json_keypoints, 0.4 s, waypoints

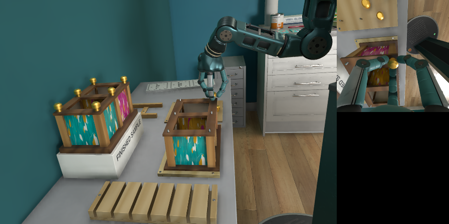R 279 264 155, -1 -1 -100, -92 -39 1, 23, tips 0 -20 153, 18 10 153, -16 9 153. Base. Camera -560 735 525, 86 -30 -40, -37 -92 -11
{"arm": {"points": [280.4, 265.1, 275.4, 299.2, 272.3, 155.1, 259.7, 255.6, 155.6], "thumb": [0.0, -20.0, 152.8], "index": [17.6, 10.1, 152.9], "middle": [-16.3, 9.4, 152.7]}, "base": [0.0, 0.0, 0.000]}

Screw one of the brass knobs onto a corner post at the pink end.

{"arm": {"points": [280.8, 264.8, 275.6, 292.7, 266.4, 155.5, 267.0, 262.8, 155.7], "thumb": [0.0, -12.0, 149.8], "index": [8.6, 5.1, 147.9], "middle": [-9.4, 5.9, 149.1]}, "base": [0.2, 0.0, 0.000]}
